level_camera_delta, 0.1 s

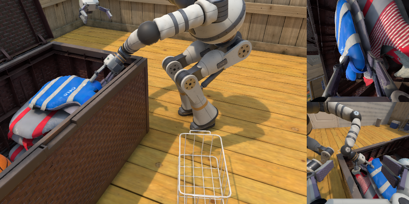R -270 357 1267, 49 43 -76, -81 -9 -58, 120. L -279 608 1082, -69 62 -36, 55 78 29, 47. Camera 1010, -1 56 83, 100 1 0

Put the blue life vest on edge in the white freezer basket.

R500500500 L500498500499500502491
